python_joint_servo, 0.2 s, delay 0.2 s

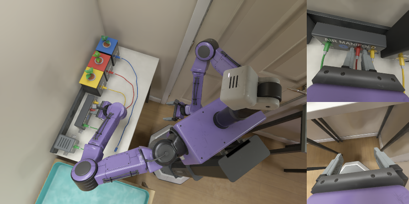R joints 99 -10 33 132 -17 80 114, 264 27 818, 47 48 -74, 72 -70 0, 94. L joints 104 80 45 129 -5 91 85, 462 409 912, 55 49 -68, 66 -75 0, 25. Torso joints 794. Base. Camera 70 362 1967, 24 -24 -94, -52 -85 8
right.servo_j([1.735, -0.175, 0.570, 2.312, -0.305, 1.390, 1.986])
right.gripper.move(0.094)
left.servo_j([1.809, 1.397, 0.789, 2.256, -0.091, 1.580, 1.476])
left.gripper.move(0.025)
torso.move(0.794)
base.move(0.000, 0.000, 0.000)

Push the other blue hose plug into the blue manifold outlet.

right.servo_j([1.736, -0.174, 0.570, 2.312, -0.304, 1.388, 1.986])
left.servo_j([1.882, 1.465, 0.807, 2.375, -0.099, 1.706, 1.362])
